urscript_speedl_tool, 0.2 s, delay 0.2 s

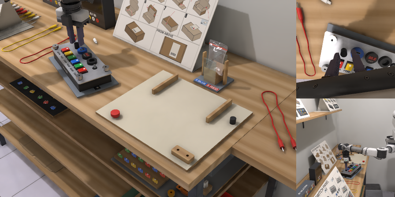R -284 655 1239, -1 100 -1, 88 0 -48, 29. Base. Camera 736, -2 60 80, 100 4 0

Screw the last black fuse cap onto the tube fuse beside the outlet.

speedl(in_tool([-0.082, 0.259, -0.011, 0.03, 0.02, -0.98]), a=5)
rq_move(187)
set_base([0.000, 0.000, 0.00])
